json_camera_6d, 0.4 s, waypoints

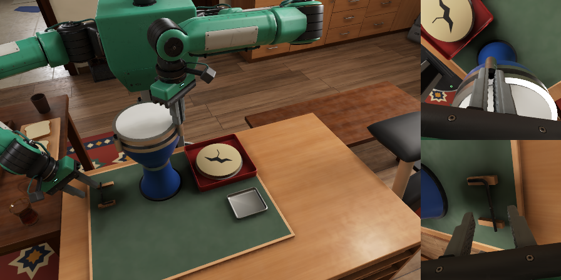R -373 149 868, 51 51 69, -80 58 16, 43. L -82 -57 740, 4 73 68, -54 59 -60, 8. Base. Camera 753, -4 -74 -68
{"right": {"position": [-0.373, 0.149, 0.868], "rotation": [0.319, 0.630, -0.708, -0.796, 0.584, 0.161], "gripper": 0.043}, "left": {"position": [-0.082, -0.057, 0.740], "rotation": [0.841, 0.346, -0.416, -0.540, 0.589, -0.602], "gripper": 0.008}, "base": [0.000, 0.000, 0.000]}

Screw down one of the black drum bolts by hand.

{"right": {"position": [-0.373, 0.149, 0.868], "rotation": [0.319, 0.630, -0.708, -0.796, 0.584, 0.161], "gripper": 0.043}, "left": {"position": [-0.082, -0.056, 0.740], "rotation": [0.095, 0.675, -0.732, -0.995, 0.094, -0.042], "gripper": 0.000}, "base": [0.000, 0.000, 0.000]}
